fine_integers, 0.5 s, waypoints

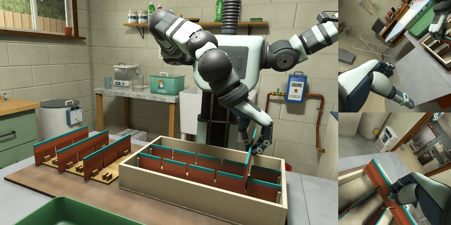R 576 32 131, -4 0 -100, 8 100 0, 1, tips 13 32 104, 17 47 105, 3 45 105, -11 42 102. L 468 283 312, 0 0 -100, -100 0 0, 81, tips 13 10 103, 18 -89 104, 3 -89 105, -11 -90 102. Base. Camera 1095 -84 334, -96 -14 -25, -15 99 3
57616,3217,13117,-1286,-30997,50,113,1276,3235,10429,1747,4681,10518,318,4534,10501,-1065,4186,10209,46821,28302,31210,22152,-22256,-8,8060,1262,1030,10332,1773,-8899,10427,338,-8948,10526,-1055,-9013,10209,0,0,0

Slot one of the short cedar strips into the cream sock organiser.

57831,3125,12004,-1299,-31154,154,0,1273,3714,10256,1741,4346,10369,322,4496,10484,-1037,4057,10150,46832,28306,31206,22151,-22258,-25,8060,1262,1030,10332,1773,-8899,10427,338,-8948,10526,-1055,-9013,10209,1,-5,-1
